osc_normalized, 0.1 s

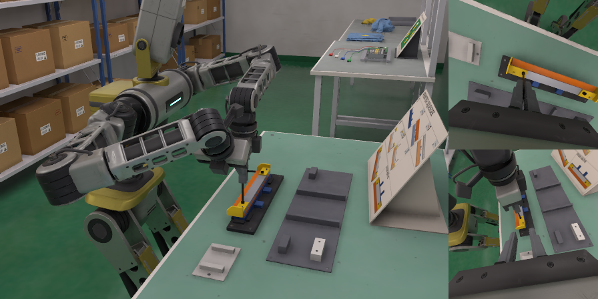R 361 -248 206, 1 71 -71, 100 -2 0, 26. L 348 -117 122, 0 0 -100, -9 100 0, 5. Base. Camera 652 -1183 650, -29 88 -38, 95 31 -1

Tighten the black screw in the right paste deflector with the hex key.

[0.000, 0.000, 0.000, 0.000, 0.000, 0.000, 0.53, 0.000, 0.000, 0.000, 0.008, -0.006, -0.072, 1.00, 0.000, 0.000, 0.000]
